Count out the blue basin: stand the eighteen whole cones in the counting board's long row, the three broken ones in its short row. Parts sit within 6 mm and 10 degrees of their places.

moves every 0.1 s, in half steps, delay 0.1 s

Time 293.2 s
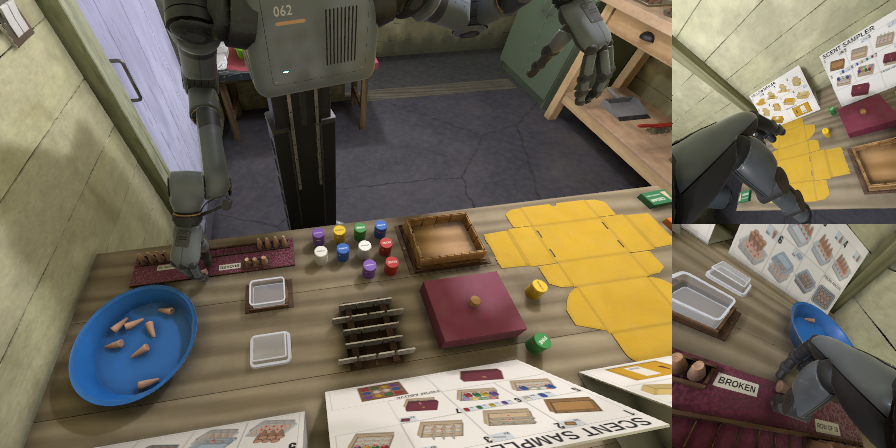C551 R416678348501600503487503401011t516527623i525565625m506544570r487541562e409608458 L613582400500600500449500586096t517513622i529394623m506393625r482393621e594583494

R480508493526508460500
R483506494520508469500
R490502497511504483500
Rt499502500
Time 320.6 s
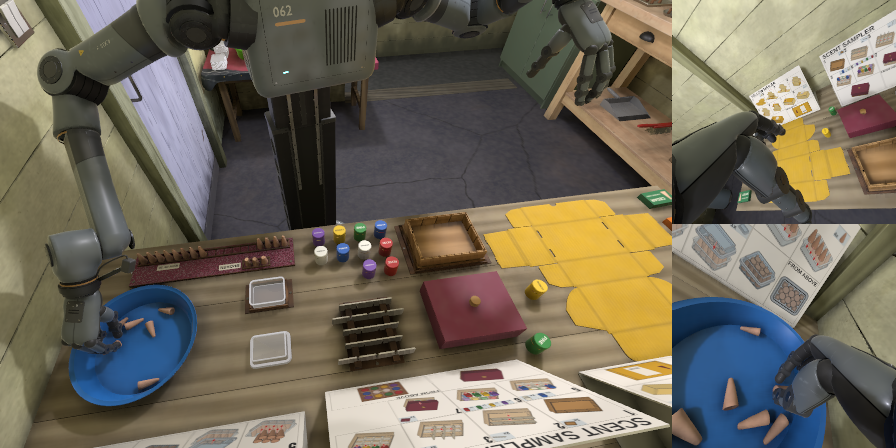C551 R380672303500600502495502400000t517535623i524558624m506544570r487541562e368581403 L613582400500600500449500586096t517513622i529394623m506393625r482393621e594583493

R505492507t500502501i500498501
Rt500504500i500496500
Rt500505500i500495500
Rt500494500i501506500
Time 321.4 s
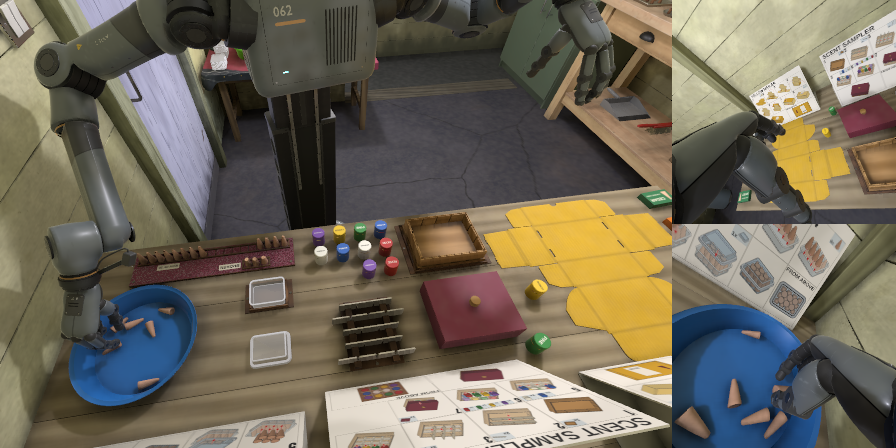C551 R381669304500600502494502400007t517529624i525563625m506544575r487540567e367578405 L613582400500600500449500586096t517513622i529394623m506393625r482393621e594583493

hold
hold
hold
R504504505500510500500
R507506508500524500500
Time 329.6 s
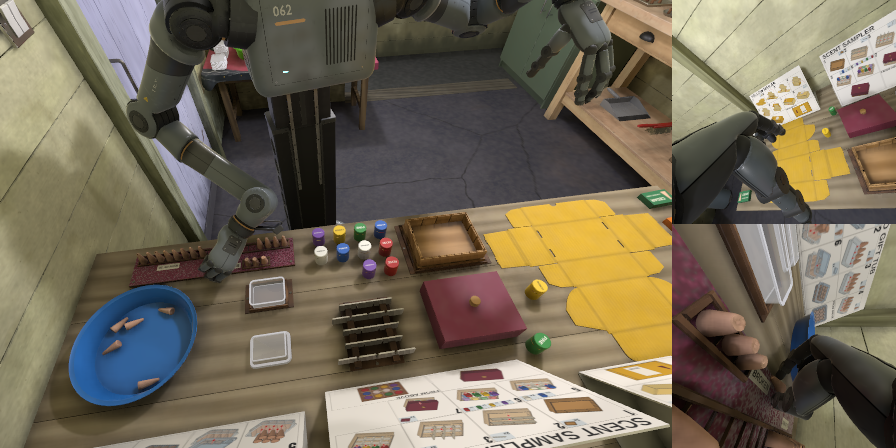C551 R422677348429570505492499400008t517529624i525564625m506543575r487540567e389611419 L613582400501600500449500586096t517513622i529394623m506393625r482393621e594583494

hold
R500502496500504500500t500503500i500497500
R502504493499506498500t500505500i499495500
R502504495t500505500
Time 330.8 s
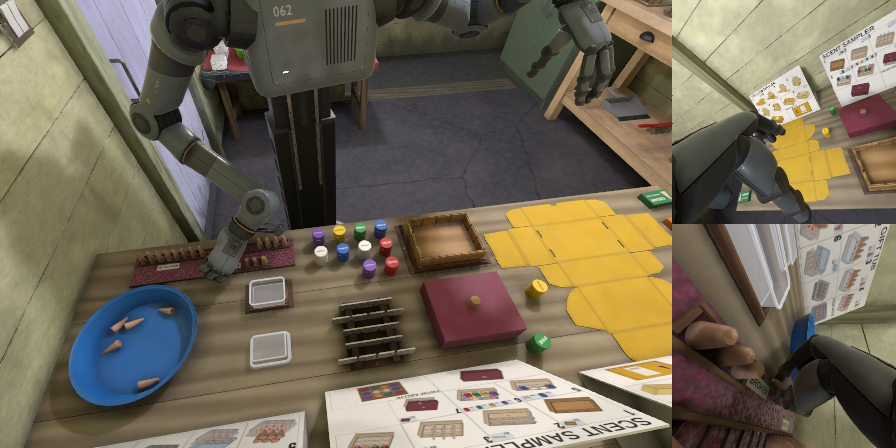C551 R422677347430571507489499401000t516534623i524558625m506544572r487540564e391612418 L613582400500600500449500586096t517513622i529394623m506393625r482393621e594583494

R507450508499506481500
R513444517498514462500
R517458528495518446500e476470556
R521478533493520436500e476462571
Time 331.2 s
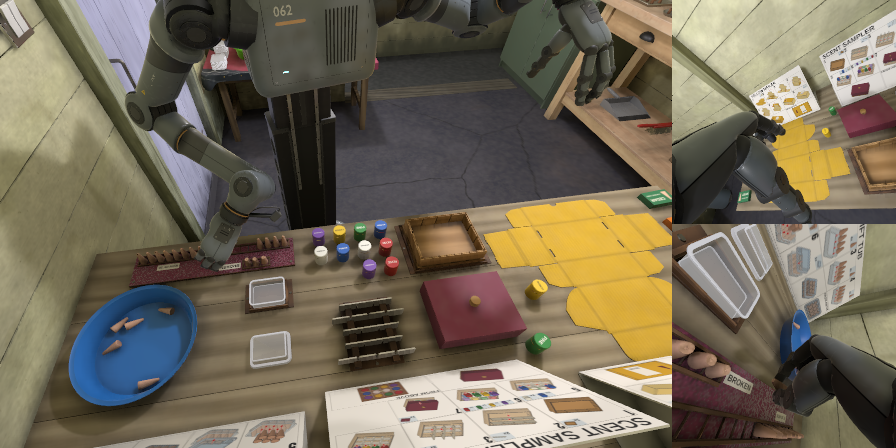C551 R425666350446583510482501402000t516534623i524558625m506544571r487540563e388609423 L613582400500600500449500586096t517513622i529394623m506393625r482393621e594583494

R523490532492520433500e480454582
R524496534491520431500e487444590
R524500534488518430500e491436595
R524504534486516430500e501434594
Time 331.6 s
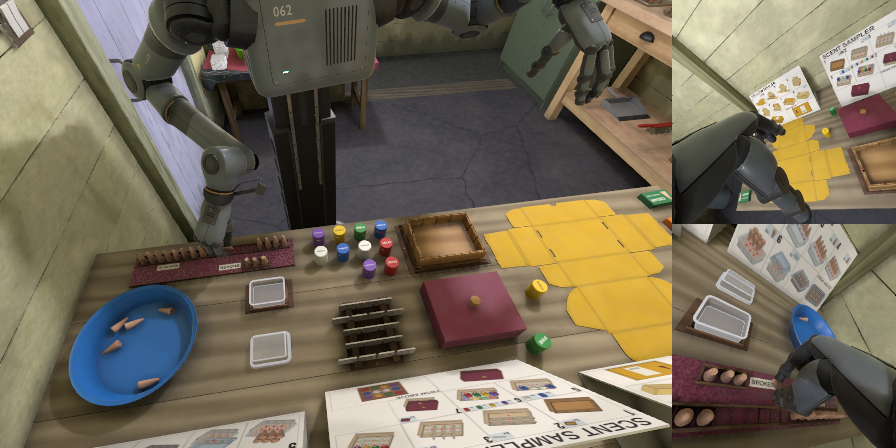C551 R432665358496600509470507405000t516534623i524558625m506544571r487540563e383599441 L613582400500600500449500586096t517513622i529394623m506393625r482393621e594583494

R524508536486516430500
R524514536485514431500
R523526532483510438500
R521536528485508448500
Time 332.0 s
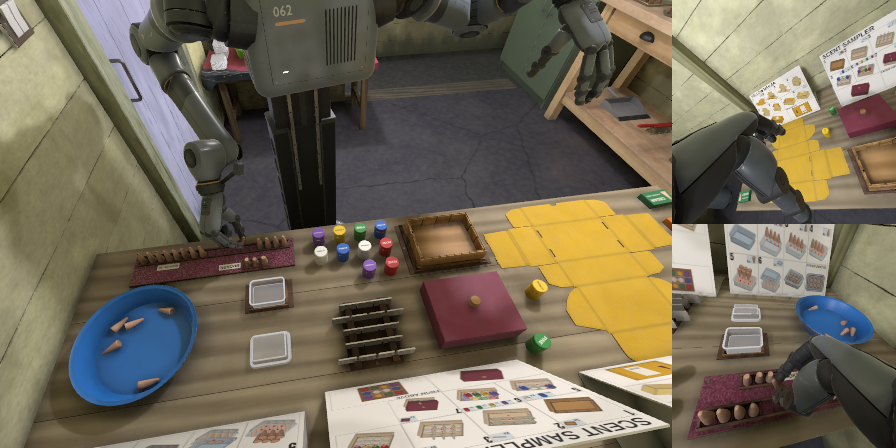C551 R439667365547588496465515407000t516534623i524558625m506544571r487540563e386586460 L613582400500600500449500586096t517513622i529394623m506393625r482393621e594583494

R513536518492504467500
R507530508496502484500
R503518501
R500508500
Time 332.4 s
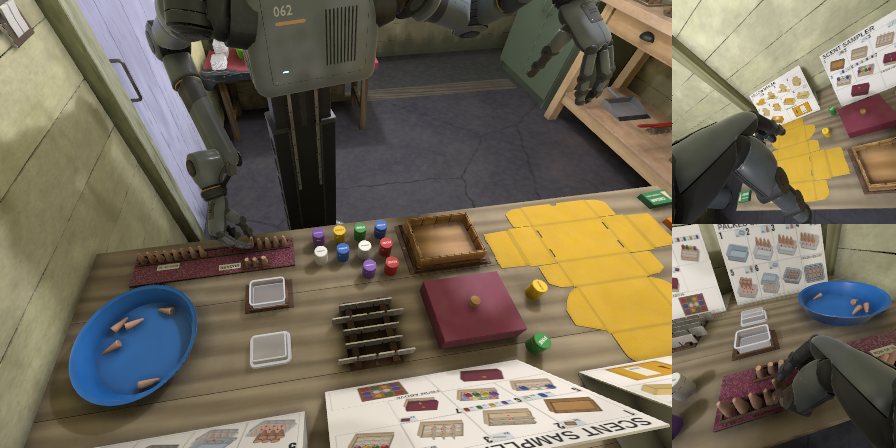C551 R442674368564576490465517408000t516534623i524558625m506544571r487540563e393587467 L613582400500600500449500586096t517513622i529394623m506393625r482393621e594583493

hold
hold
R503504501
R503508501501500502500
R503512501
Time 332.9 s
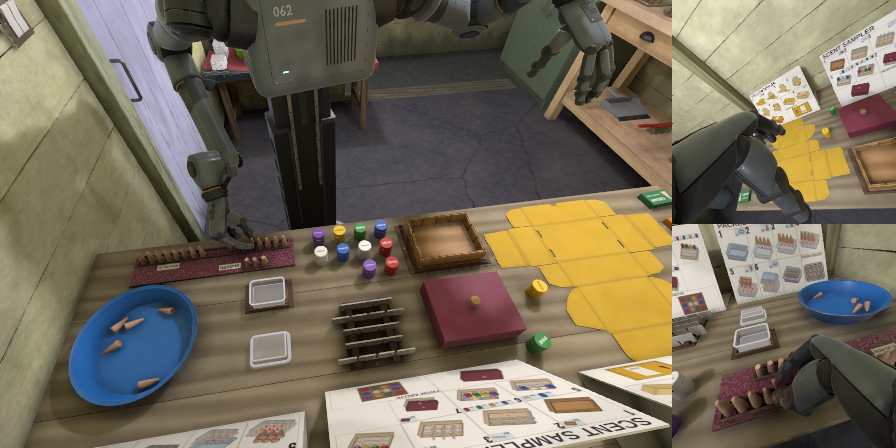C551 R443674368564576490465516408000t516534623i524558625m506544571r487540563e394588467 L613582400500600500449500586096t517513622i529394623m506393625r482393621e594583494

R502514499t500503499m500500499r500501499
hold
R500502500
hold
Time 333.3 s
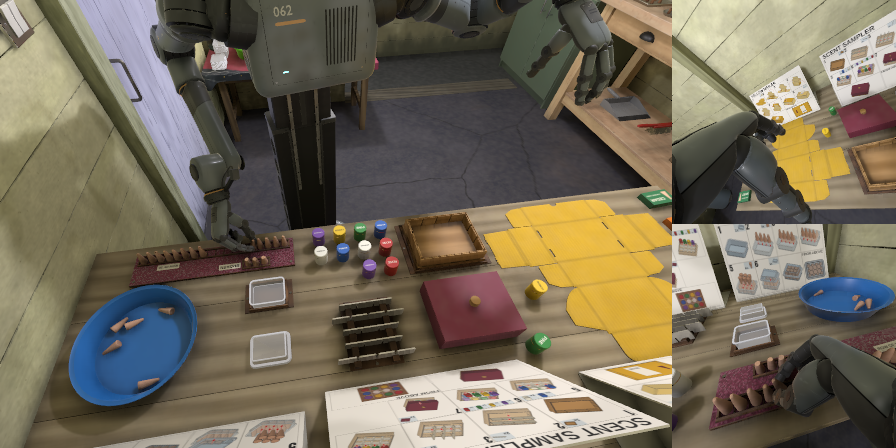C551 R443676368563577490465516408000t516534623i524557625m506544570r487541562e395589466 L613582400500600500449500586096t517513622i529394623m506393625r482393621e594583494

hold
Rt500502500i500499500
Rt500500501i500500501
Rt500499500i500501500
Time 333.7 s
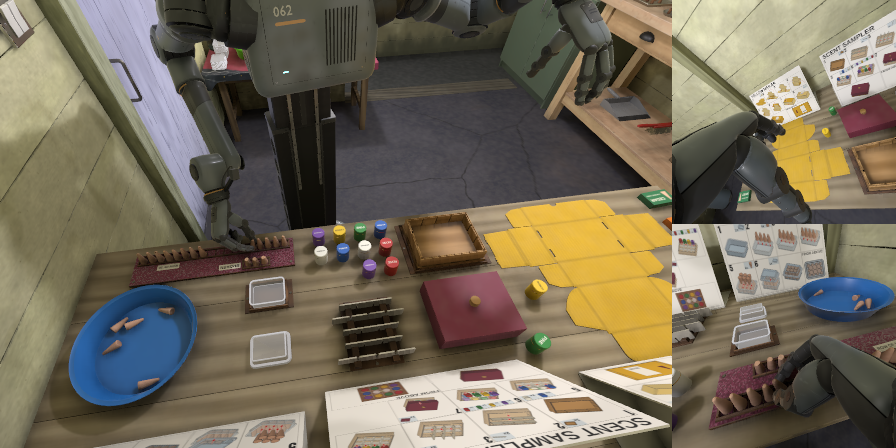C551 R443676368563577490465516408001t516534623i524558625m506544570r487541562e395589466 L613582400500600500449500586096t517513622i529394623m506393625r482393621e594583494

Rt500498499i500501499
Rt500498499i500502499
R500500500t500497500i500503500
Ri500504500m500500501r500500501
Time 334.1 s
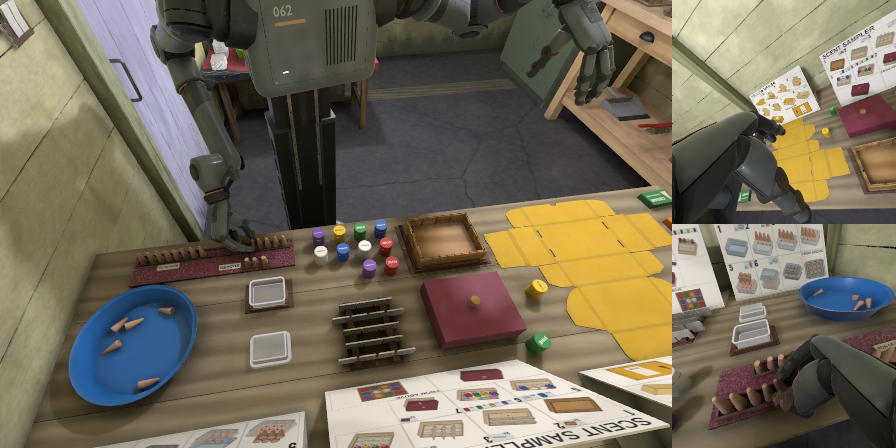C551 R443677368563577490465517408003t515532623i525559624m506544570r487541562e395589466 L613582400500600500449500586096t517513622i529394623m506393625r482393621e594583494

Rt501498500m500500503r500499503
Ri500503500m500500504r500499504
Rt501499500
Rm500500502r500500502
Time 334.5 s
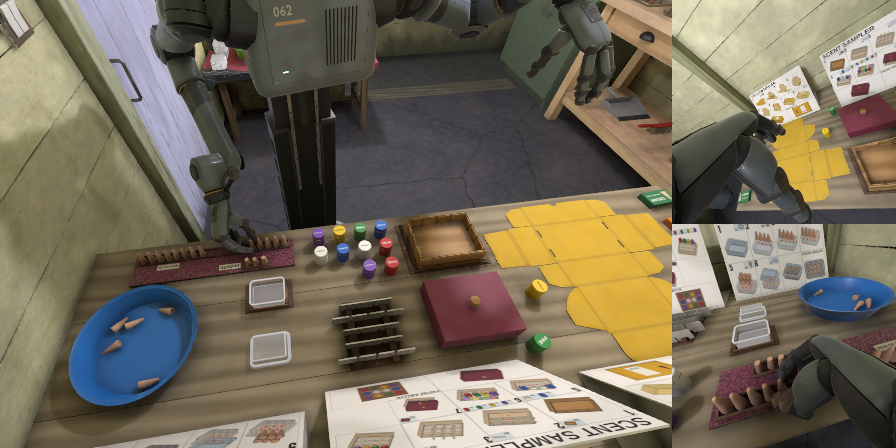C551 R443677368563577490465516408007t516529623i525563624m506543573r487540564e395589466 L613582400500600500449500586096t517513622i529394623m506393625r482393621e594583494

hold
hold
R500484500
R500468500
R500460500
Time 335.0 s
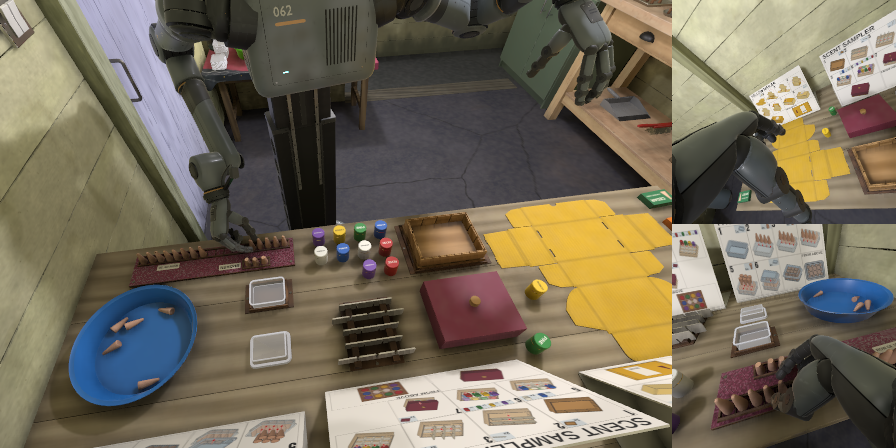C551 R443674368563577490465516408009t516529623i525564625m506543574r487540566e395589467 L613582400500600500449500586096t517513622i529394623m506393625r482393621e594583494

R493458494500498500500
R472456470501490508500
R447456445502480516500
R427468421502472523500e381434366
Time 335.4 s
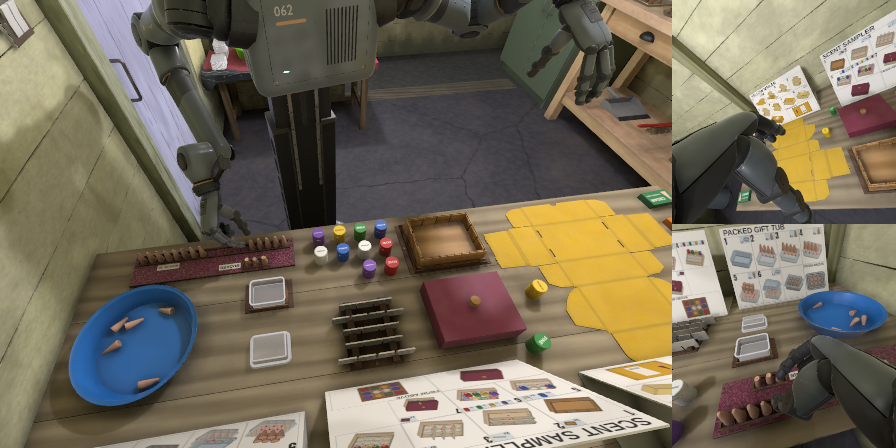C551 R439665364560580493469515406009t516529623i525564625m506543574r487540566e387582464 L613582400500600500449500586096t517513622i529394623m506393625r482393621e594583493

R415484406502468527500e395424341
R413492400501466530500
R414494402497464531500
R414494404494464530500
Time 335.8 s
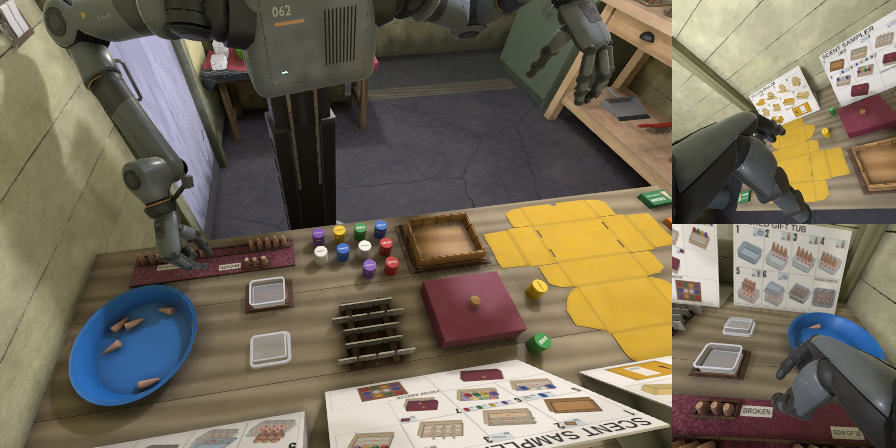C551 R419662344543590507490512401009t516529623i525564625m506543574r487540566e365566432 L612582399501600500449500586096t517513622i529394623m506393625r482393621e594583494

R413496405494466528500
R412498403492466529500
R413502405489466528500
R421508415488470524500
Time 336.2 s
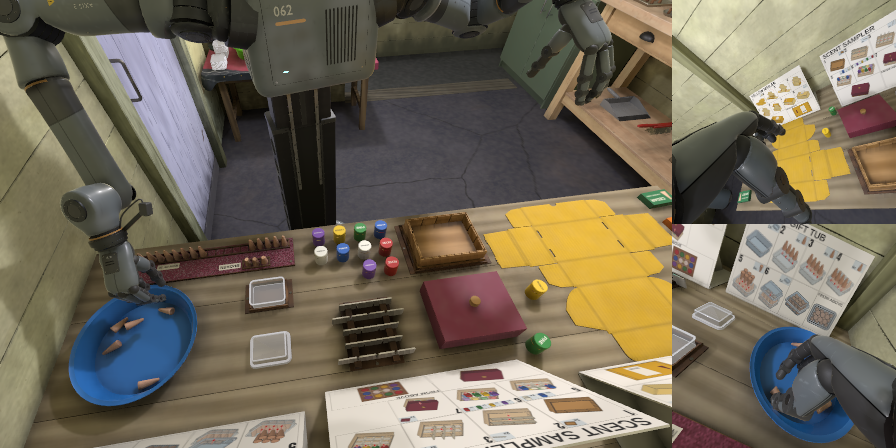C551 R399661323520597510515507401009t516529623i525564625m506543575r487540566e363552405 L613582400500600500449500586096t517513622i529394623m506393625r482393621e594583494

R429512424489472521500
R436520432488474519500
R445534440489478515500e511554466 Le500500500
R464546456492484512500
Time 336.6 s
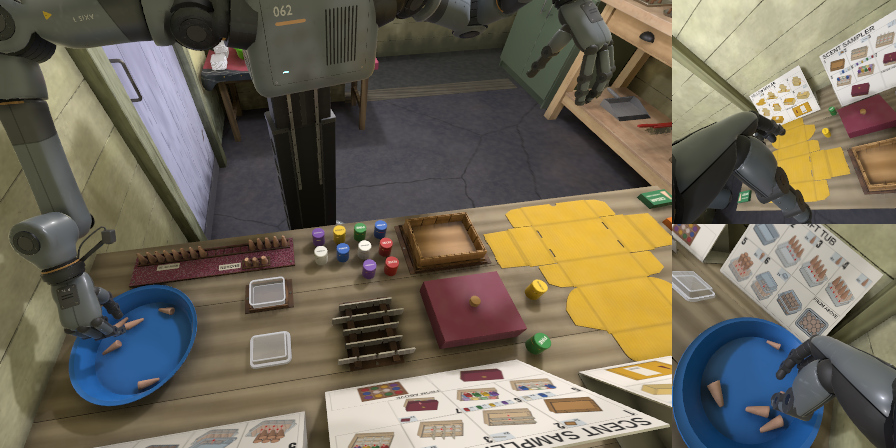C551 R383664306503600504534502406009t516529623i525564625m506543575r487540566e367553391 L613582400500600500449500586096t517513622i529394623m506393625r482393621e594583494

R483542479496492506500
R495528493
hold
hold
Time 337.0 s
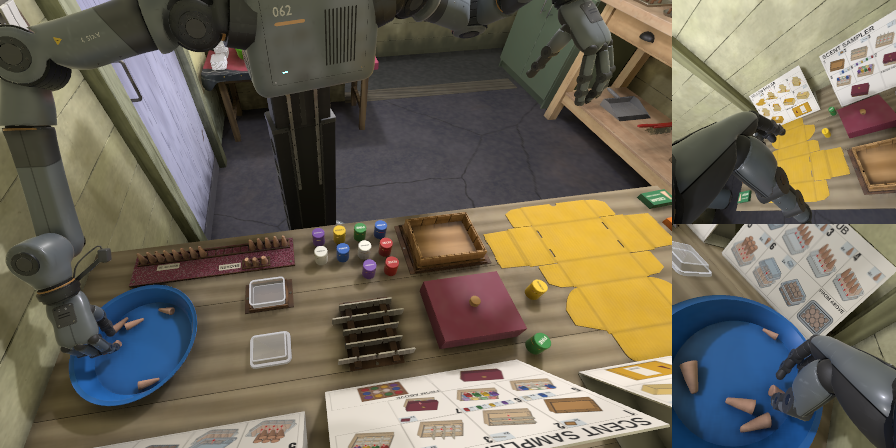C551 R379672302500600502539502408009t516529623i525564625m506543575r487540566e369564387 L612582399501600500449500586096t517513622i529394623m506393625r482393621e594583493

hold
hold
hold
R500506500
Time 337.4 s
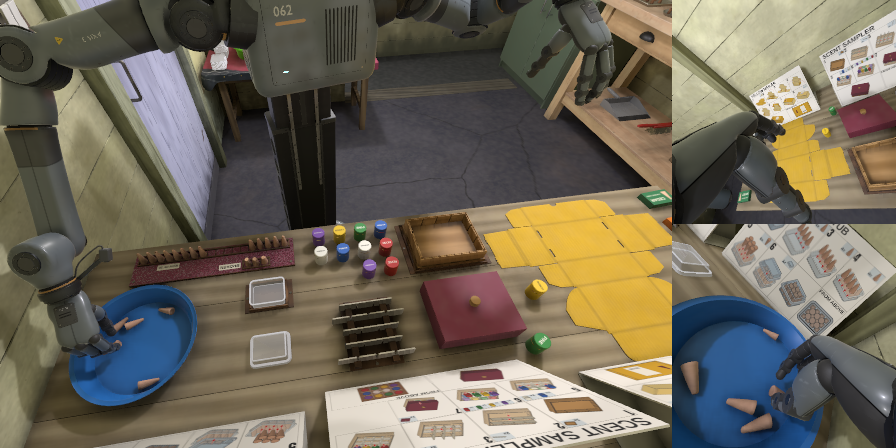C551 R379672302499600501539502408009t516529623i525564625m506543575r487540566e369564387 L613582400500600500449500586096t517513622i529394623m506393625r482393621e594583494

R502520499501502502500
R502526499
R499520498
hold
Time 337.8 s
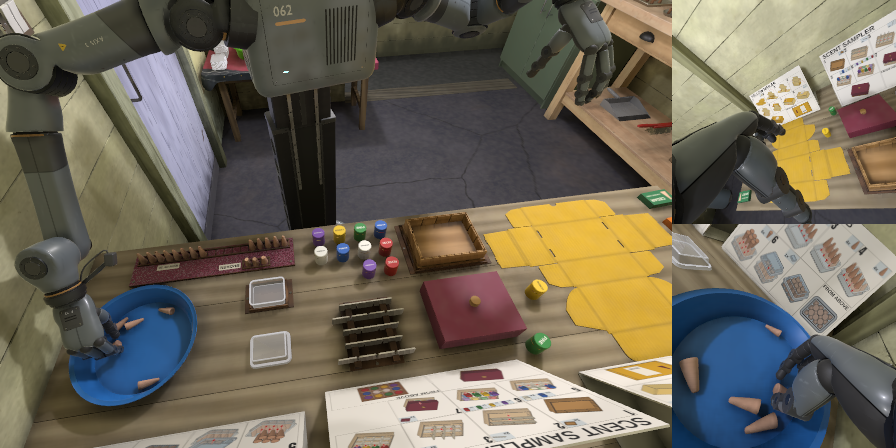C551 R379676302499600502538502408009t516529623i525564625m506543575r487540566e369567387 L613582400500600500449500586096t517513622i529394623m506393625r482393621e594583494

hold
R500500500
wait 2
R501502502497500499500
hold
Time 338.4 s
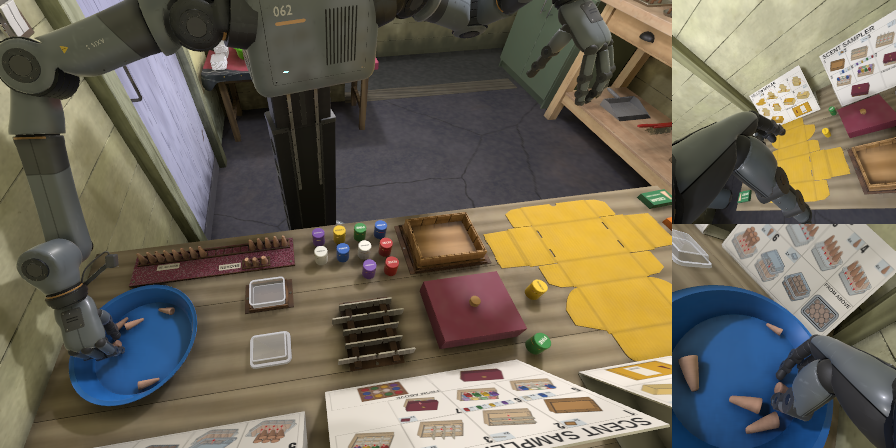C551 R379676302499600502538502408009t516529623i525564625m506543575r487540566e370568387 L613582400500600500449500586096t517513622i529394623m506393625r482393621e594583494

hold
hold
hold
Rt501503500i500498500
Rt501505500i500496500
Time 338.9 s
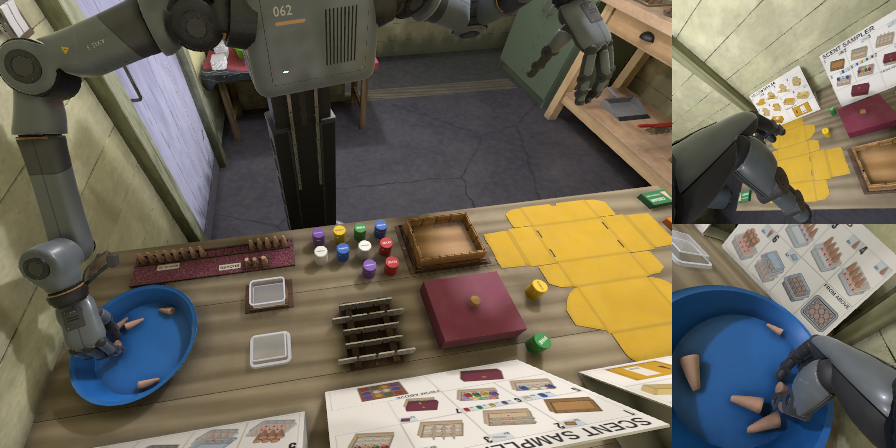C551 R379677302499600501538501408009t516529623i525564625m506543575r487540566e369569388 L613582400500600500449500586096t517513622i529394623m506393625r482393621e594583494

hold
Rt500504500i500496500
R500502500t500501499i500498499
Rt500502499i500498499m500500498r500500498
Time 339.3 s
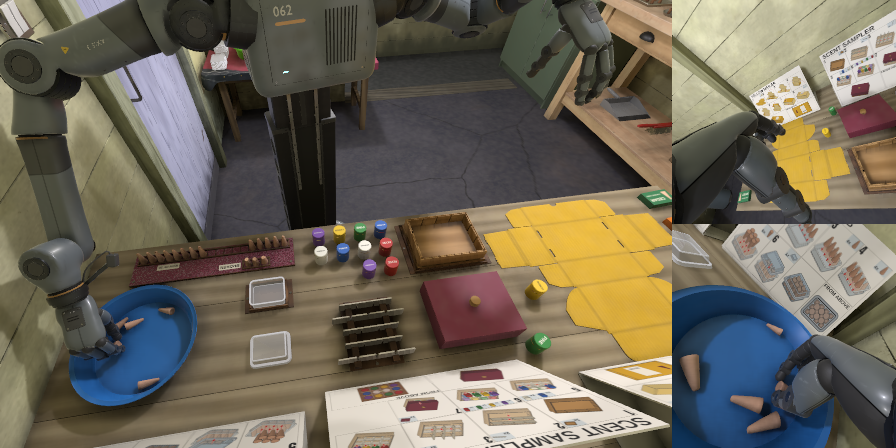C551 R379677302499600501538501408004t517532624i525562625m506543575r487540566e369569388 L613582400500600500449500586096t517513622i529394623m506393625r482393621e594583494

Rt501504499i500496499m500500497r500500497
hold
Rm500500497r500500498
R500502500
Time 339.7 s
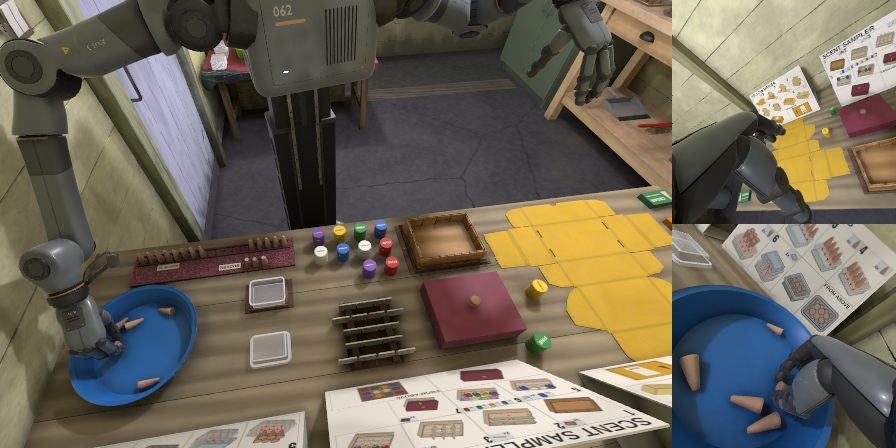C551 R379677302499600501538501408003t517532623i525561625m506543572r487540564e369569388 L613582400500600500449500586096t517513622i529394623m506393625r482393621e594583494

hold
hold
R500496500
R498490501
R498480501
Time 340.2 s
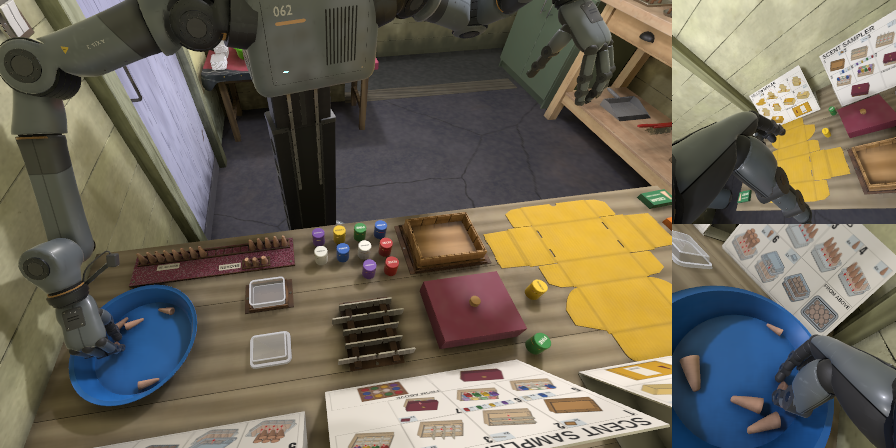C551 R379676302499600501538501408000t517534623i525558624m506543570r487540563e369569388 L613582400500600500449500586096t517513622i529394623m506393625r482393621e594583494

R501466502500502500500t500501500r500501499
R507450512500504500500t499499501i500501501m500500505r500500504
R509462514500504500500t499502501i500498501
Ri500497501
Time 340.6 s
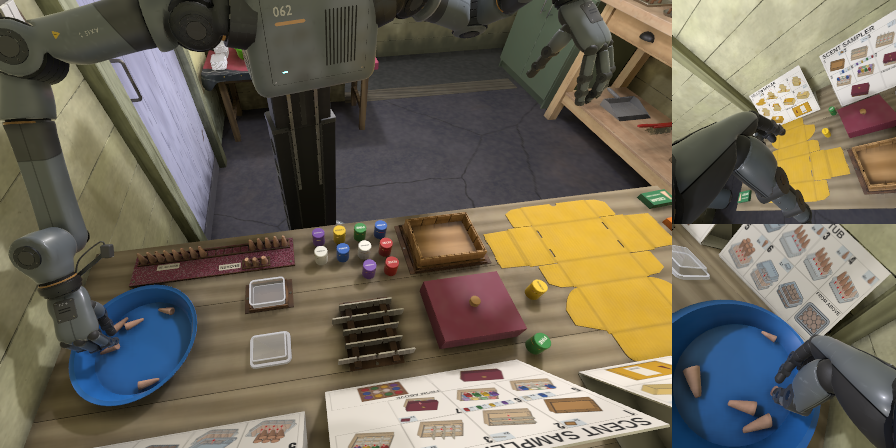C551 R380668304499600501537501407000t517535623i525558625m506543573r487541565e368562389 L613582400500600500449500586096t517513622i529394623m506393625r482393621e594583494

Rt500505500i500495500
Rt500505500i499494500
Rt500496500i500504500
Rt500489500i501510500
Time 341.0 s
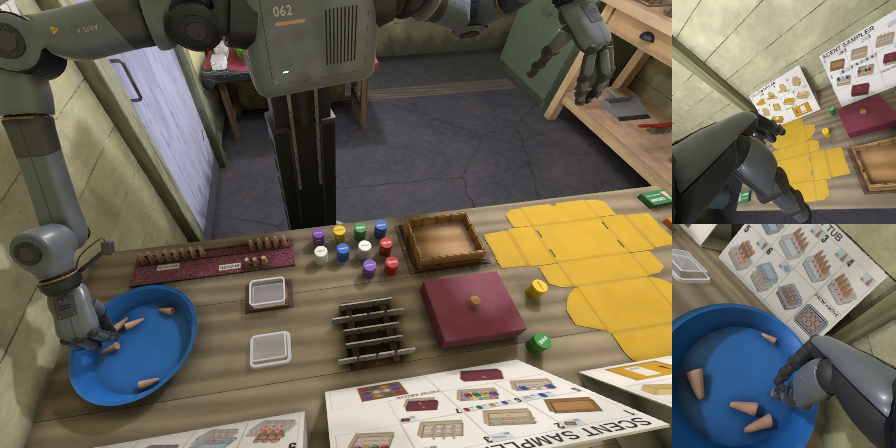C551 R380668304499600501536501407000t517540624i524553626m506543575r487540567e367560390 L613582400501600500449500586096t517513622i529394623m506393625r482393621e594583494

hold
hold
hold
R500500500
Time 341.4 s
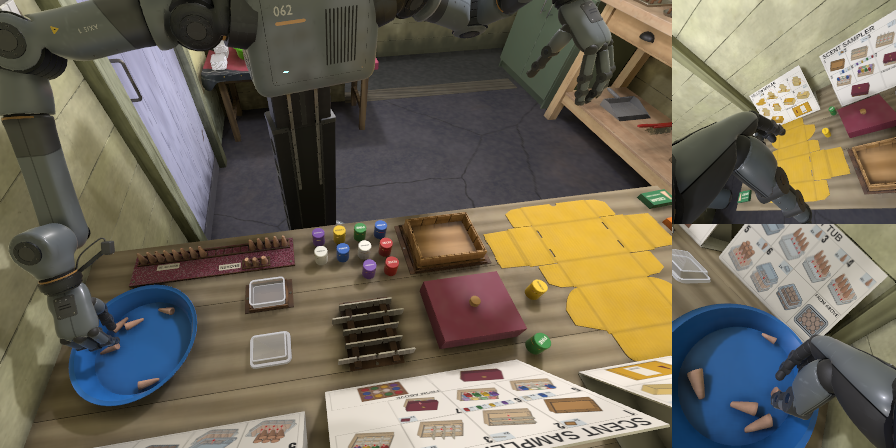C551 R380668304499600501536501407008t517529624i525563625m506543575r487540567e367560390 L613582400500600500449500586096t517513622i529394623m506393625r482393621e594583494

hold
hold
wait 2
R501510502501500497500
R501518508504502494500
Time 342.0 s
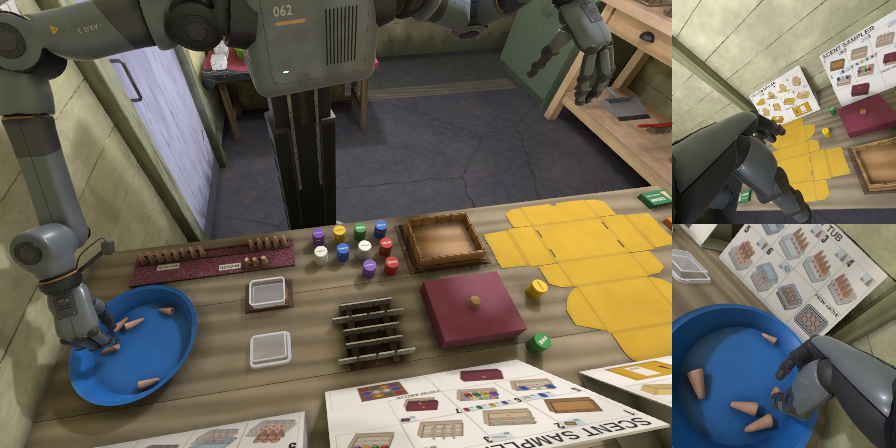C551 R380668304499600501536501407008t517529624i525564625m506543575r487540567e367560390 L613582400500600500449500586096t517513622i529394623m506393625r482393621e594583494

R500516528511506483500
R500508540515510473500
R500508534512508476500
R501508521508504486500
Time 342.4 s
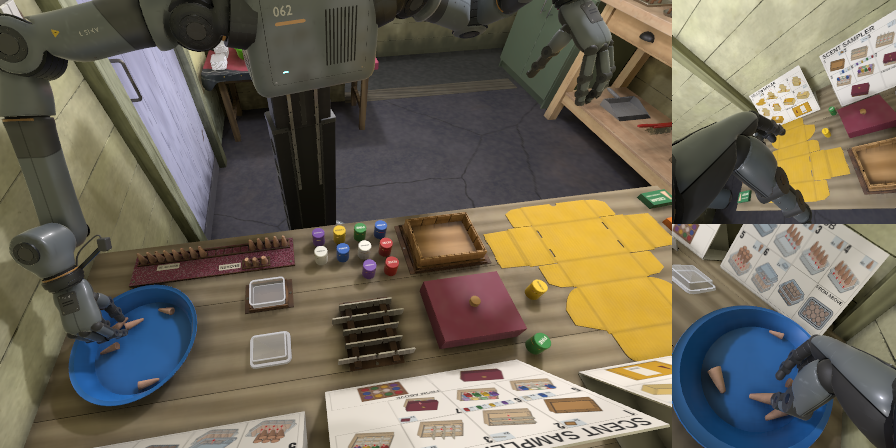C551 R381671310513599508532504405008t517529624i525564625m506543575r487540567e367561390 L613582400500600500449500586096t517513622i529394623m506393625r482393621e594583494

R501506508504502494500
hold
hold
hold
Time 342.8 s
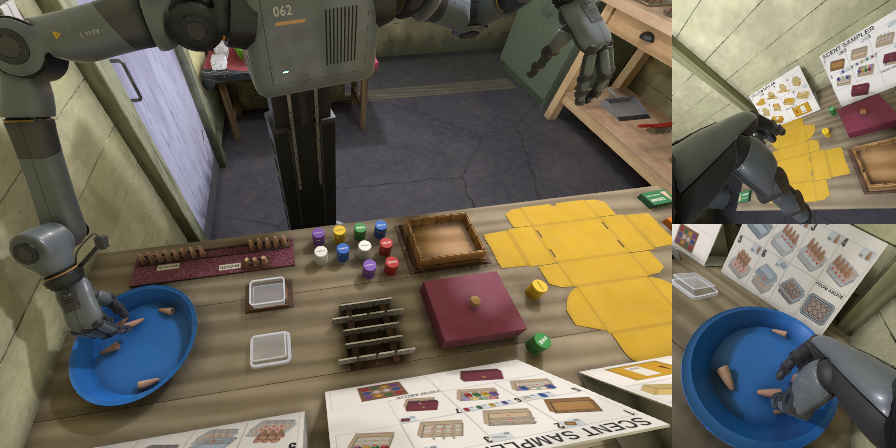C551 R381672312518598511531505405008t517529624i525564625m506543575r487540567e367561390 L613582400500600500449500586096t517513622i529394623m506393625r482393621e594583493

hold
R500508500
R500522500500498500500
R500526500
R500520500
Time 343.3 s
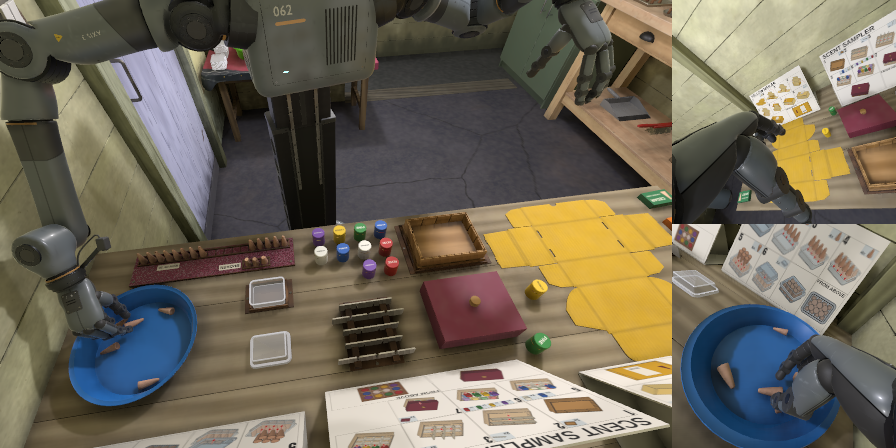C551 R381674312518598511531505405008t517529624i525564625m506543575r487540567e368563390 L613582400500600500449500586096t517513622i529394623m506393625r482393621e594583494

hold
hold
hold
R502502499
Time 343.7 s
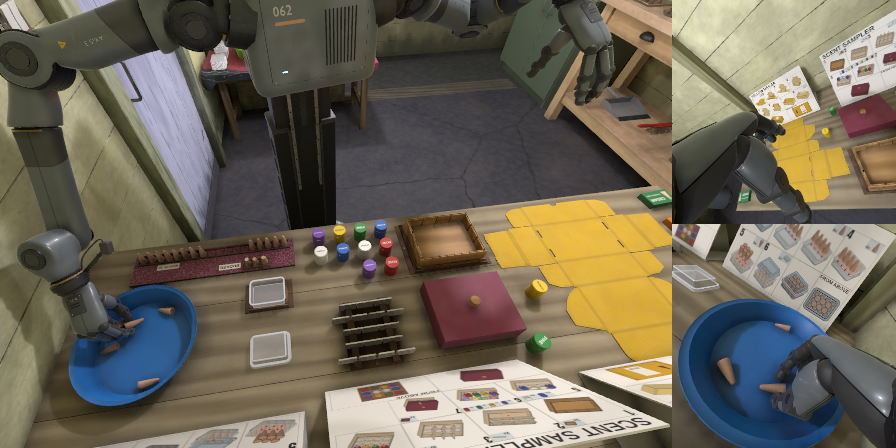C551 R381677312518598511532505405008t517529624i525564625m506543575r487540567e368566390 L613582400500600500449500586096t517513622i529394623m506393625r482393621e594583494

R501508497
R499508498
R500500500i500501500
R499500503i500502500
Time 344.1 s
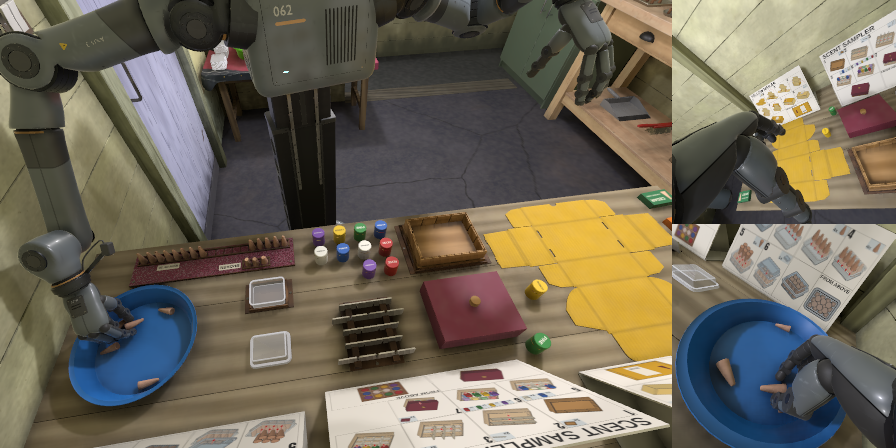C551 R381677312518598511532504405008t517529624i525562625m506543575r487540567e368567389 L613582400500600500449500586096t517513622i529394623m506393625r482393621e594583494

Ri500502500
Ri500501500
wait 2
Rt500502500i500498500
Rt500506500i499495500
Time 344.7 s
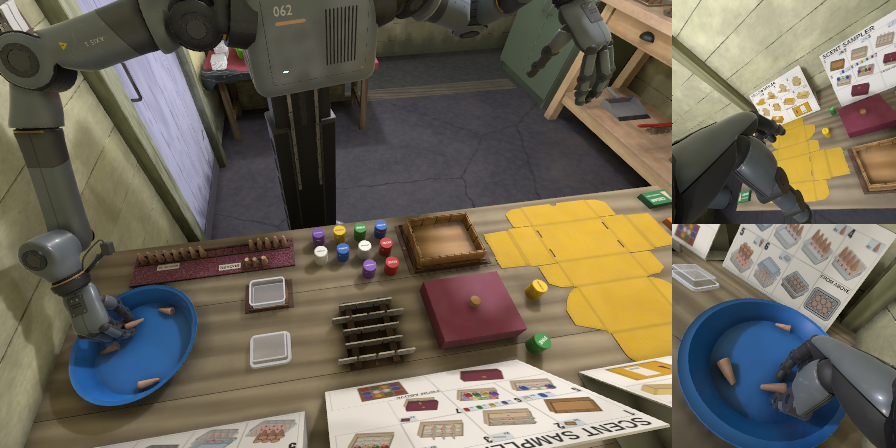C551 R381677312518598511532505405009t517528624i525564625m506543575r487540567e368566390 L613582400500600500449500586096t517513622i529394623m506393625r482393621e594583494

R500498500
Rt500505500i499494500
Rt500505500i499494500
Rt500502499i500498499
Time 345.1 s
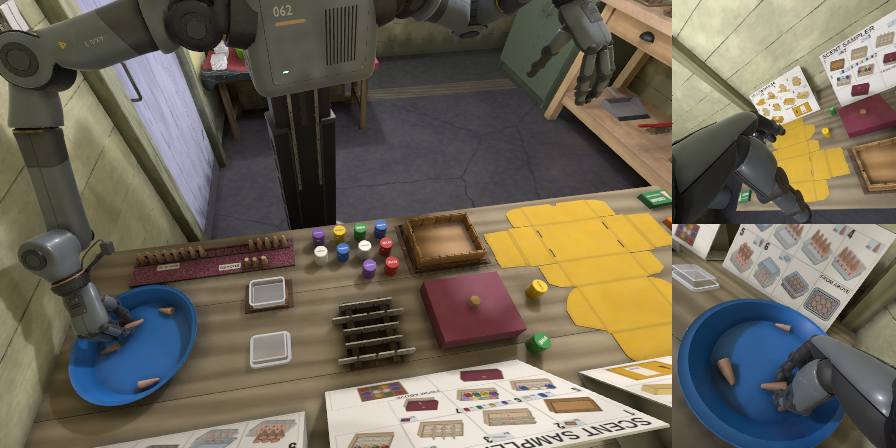C551 R381677312518598511532505405001t517534624i525559626m506543575r487540567e368566390 L613582400500600500449500586096t517513622i529394623m506393625r482393621e594583494

Rt501503499i500497499m500500498r500500498
hold
Rt501504499i500496499m500500497r500500497
hold
hold
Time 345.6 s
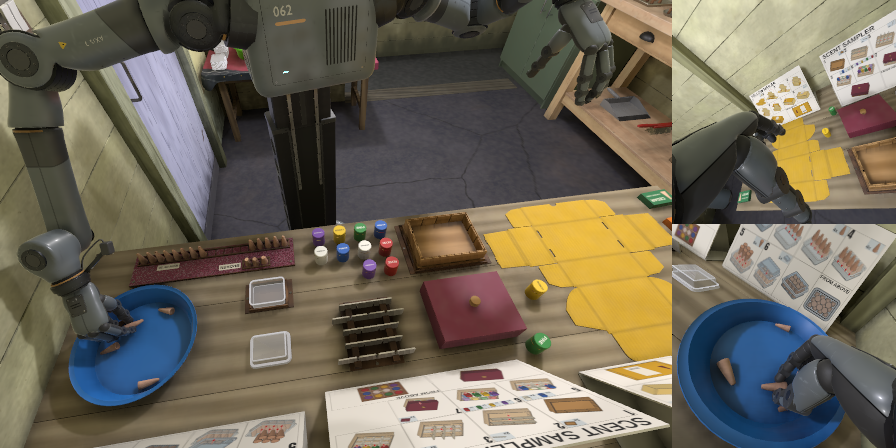C551 R381677312518598511532505405000t517534624i524558625m506544572r487540564e368566389 L613582400500600500449500586096t517513622i529394623m506393625r482393621e594583493

R500500500500502500500
R501500502500506500500
R501498504500520500500
R503498503500534500500
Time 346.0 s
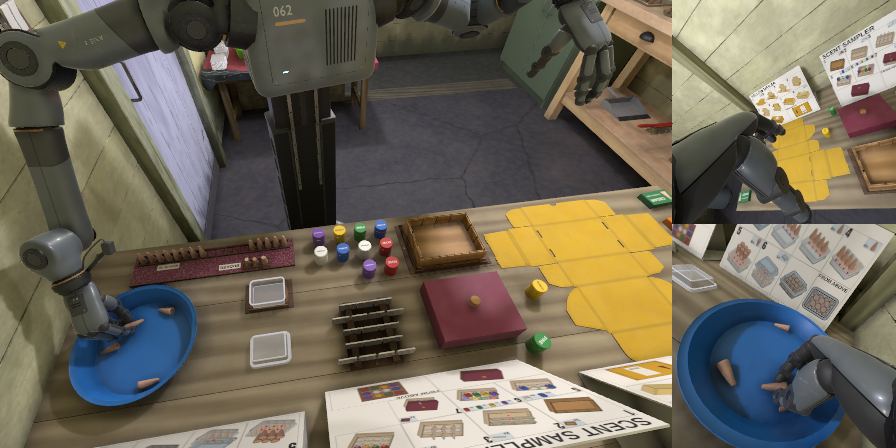C551 R381677312518598510528505404000t517534624i524558625m506544572r487540564e368566390 L613582400500600500449500586096t517513622i529394623m506393625r482393621e594583494

R506500504500546500500
R506500504500550500500
R502500506500542500500
R501500504500530500500
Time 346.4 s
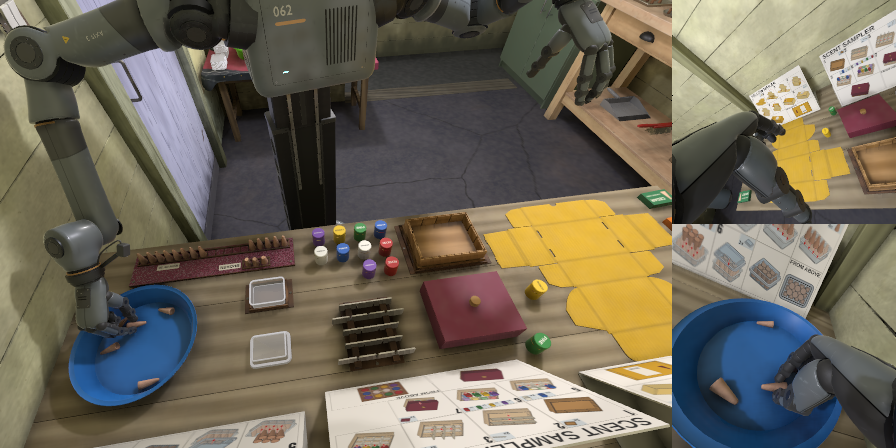C551 R382677313521598504494505400000t517534624i524558625m506544572r487540563e366568399 L613582400500600500449500586096t517513622i529394623m506393625r482393621e594583493

R500502500500518500500
hold
hold
hold
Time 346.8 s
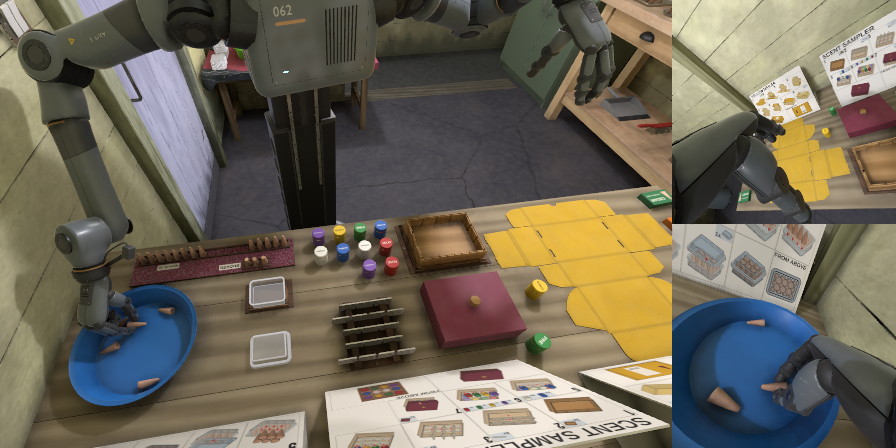C551 R382677313521598501483505402000t517534624i524558625m506544572r487540563e366572404 L613582400500600500449500586096t517513622i529394623m506393625r482393621e594583493

Rt501503499i500497499m500500499
Rt500501500i500499500m500500499
Rt500499500i500501500m500500501
Rt500498500i500501500m500500501
Rt500498500i500502500
Rt500497500i500503500
Rt500495500i500506500r500500501
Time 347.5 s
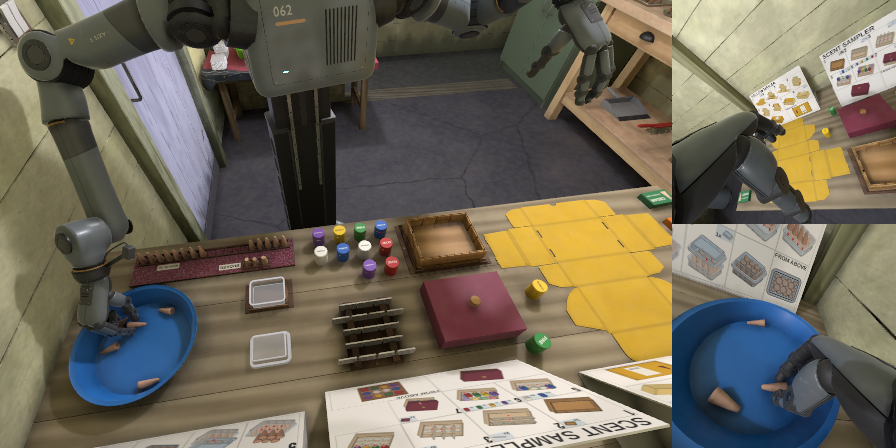C551 R382677313521598501483505401003t516532624i525560625m506544572r487540563e366572404 L613582400500600500449500586096t517513622i529394623m506393625r482393621e594583494

Rt500497500i500504500m500500502r500500502
hold
Rm500500502r500500502
hold
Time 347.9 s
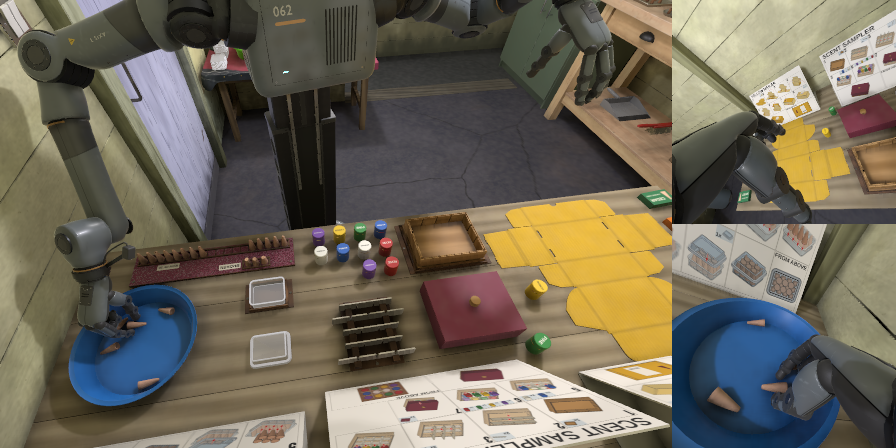C551 R382677313521598501483505401009t516529624i525564625m506543574r487540566e366572404 L613582400500600500449500586096t517513622i529394623m506393625r482393621e594583494

Rm500500501
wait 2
R499496498497490516500
R497492497499480530500
R497494497499480530500
